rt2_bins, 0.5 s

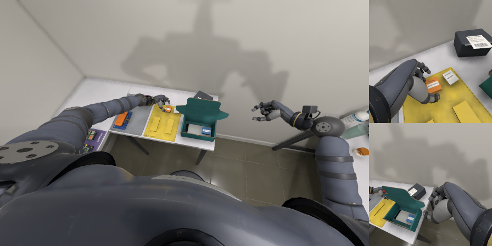R 472 -239 289, -2 71 -71, 100 3 0, 18, tips 15 24 124, 16 70 125, 6 44 75, -10 40 66, -22 39 60. L 583 243 45, -3 -45 -89, -100 6 0, 42, tips 15 -8 124, 15 -86 125, 6 -44 74, -10 -40 66, -22 -40 59. Base. Head 12 62. Camera 113 14 768, 45 10 -89, 21 -98 0

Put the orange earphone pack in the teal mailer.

0 128 128 128 128 128 128 209 128 128 128 128 128 128 128 128 128 128 128 128 128 128 128 129 128 107 128 128 128 142 128 128 128 128 128 128 128 128 128 128 128 128 128 128 128 128 128 128 128 128
